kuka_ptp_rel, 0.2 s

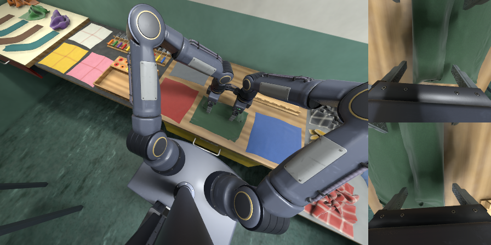R joints -17 44 9 98 -32 52 -46, 453 -41 859, 0 0 -100, 100 6 0, 105. L joints 5 43 33 105 -50 58 -30, 439 84 860, 0 0 -100, -100 -6 0, 105. Torso joints 474. Base. Head 30 66. Camera 25 30 1464, 35 20 -92, 50 -87 0

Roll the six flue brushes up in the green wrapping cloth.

R: PTP_REL {A1 0.00, A2 1.52, A3 -0.59, A4 0.27, A5 -0.72, A6 -1.80, A7 0.63}
L: PTP_REL {A1 -0.39, A2 1.52, A3 -1.20, A4 0.31, A5 -1.39, A6 -1.68, A7 1.06}
